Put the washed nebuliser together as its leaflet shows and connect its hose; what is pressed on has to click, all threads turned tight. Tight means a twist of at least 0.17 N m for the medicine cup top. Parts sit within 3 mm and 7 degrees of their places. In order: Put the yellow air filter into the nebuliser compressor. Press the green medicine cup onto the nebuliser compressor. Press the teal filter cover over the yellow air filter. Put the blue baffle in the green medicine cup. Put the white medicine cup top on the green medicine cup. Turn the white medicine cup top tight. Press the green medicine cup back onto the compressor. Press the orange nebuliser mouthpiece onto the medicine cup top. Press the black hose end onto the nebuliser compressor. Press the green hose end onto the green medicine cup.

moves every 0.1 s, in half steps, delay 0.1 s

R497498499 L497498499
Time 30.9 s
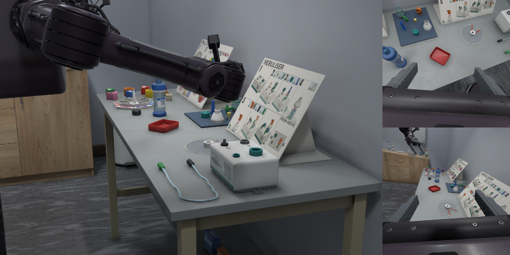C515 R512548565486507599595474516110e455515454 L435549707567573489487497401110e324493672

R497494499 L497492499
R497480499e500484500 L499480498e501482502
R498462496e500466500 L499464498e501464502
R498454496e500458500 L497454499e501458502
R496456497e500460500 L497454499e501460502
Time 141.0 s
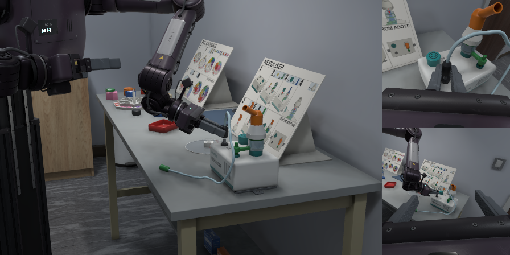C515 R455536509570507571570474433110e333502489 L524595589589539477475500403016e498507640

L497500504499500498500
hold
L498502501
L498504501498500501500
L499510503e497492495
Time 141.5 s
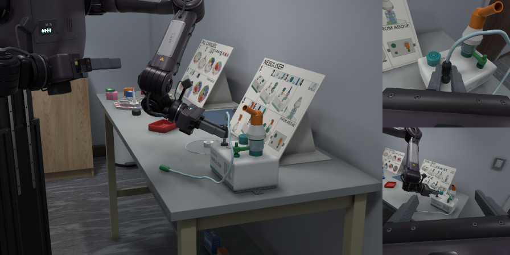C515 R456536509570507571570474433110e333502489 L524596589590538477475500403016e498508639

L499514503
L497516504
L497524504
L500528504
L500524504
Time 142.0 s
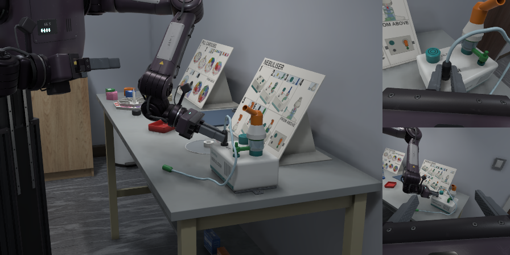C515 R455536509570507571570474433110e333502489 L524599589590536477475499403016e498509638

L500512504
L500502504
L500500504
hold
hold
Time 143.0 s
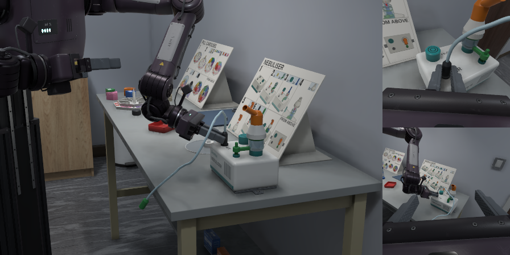C515 R455536509570507571570474433110e333502489 L524599589590538476475500403016e498509638

hold
hold
hold
hold
hold
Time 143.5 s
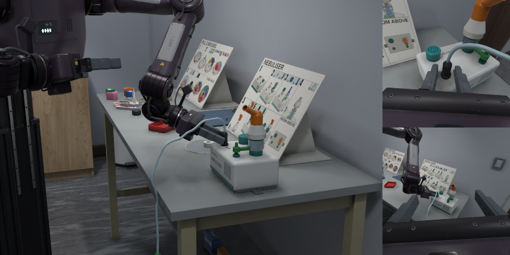C515 R456536509570507571570474433110e333502489 L524599589590538477475500403031e498509638

hold
hold
hold
hold
hold
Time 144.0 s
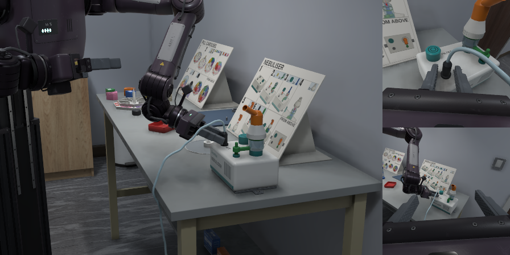C515 R456536509570507571570474433110e333502489 L524599589590538477475500403031e498509638

hold
hold
hold
hold
hold
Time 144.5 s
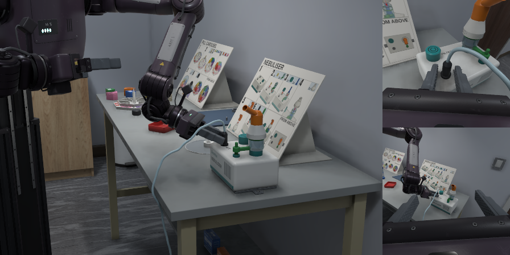C515 R456536509570507571570474433110e333502489 L524599589590538477475500403031e498509638

hold
hold
hold
hold
hold
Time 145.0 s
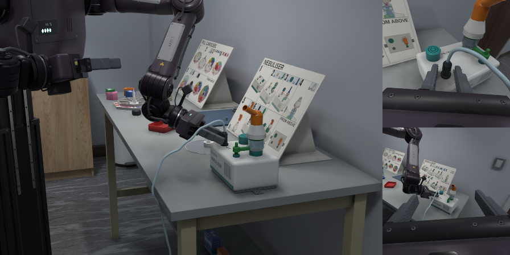C515 R456536509570507571570474433110e333502489 L524599589590538477475500403031e498509638

hold
hold
hold
hold
hold
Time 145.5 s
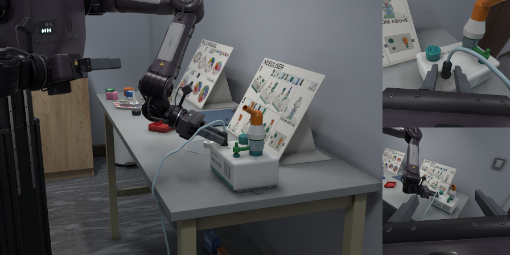C515 R456536509570507571570474433110e333502489 L524599589590538477475500403031e498509638

hold
hold
hold
hold
hold
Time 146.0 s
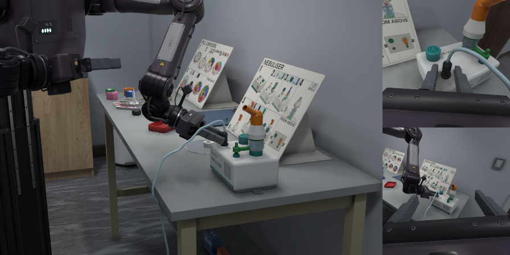C515 R456536509570507571570474433110e333502489 L524599589590538477475500403031e498509638

hold
hold
hold
L480490505
L462482513
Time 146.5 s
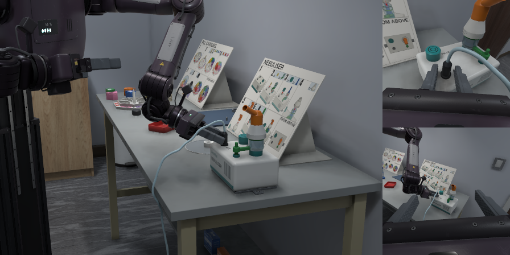C515 R456536509570507571570474433110e333502489 L523599589590538477475500403031e498510640

L449478532502500504500e501544591
L444476549502500508500e495534601
L448482569501500511500e494510586
L457494583504500512500e498482562
L472502573504500512500e503466528
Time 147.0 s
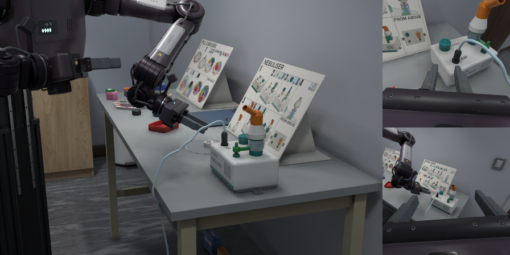C515 R455535509570507571570474433110e333502489 L509594604586545478475500403031e497516665

L485506555503500510500e506460499
L493504530e505472493
Le502490495
hold
hold
